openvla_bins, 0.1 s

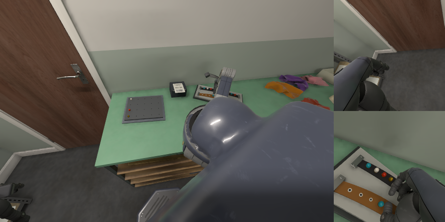R 356 -146 838, 0 67 74, 35 -70 63, 6, tips 18 32 105, 18 61 107, 6 45 65, -10 43 57, -22 41 51. L -455 284 346, 0 67 75, 76 48 -43, 96, tips 15 12 123, 21 -106 124, 4 -106 125, -13 -107 122, -28 -104 102. Base. Head -50 48. Camera 598, 0 -67 -75

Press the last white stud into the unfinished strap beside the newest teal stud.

113 123 121 128 124 124 19 128 128 128 127 129 129 128 128 129 128 128 129 128 128 129 128 128 128 128 128 128 255 128 128 128 128 128 128 128 128 128 128 128 128 128 128 128 128 128 128 128 128
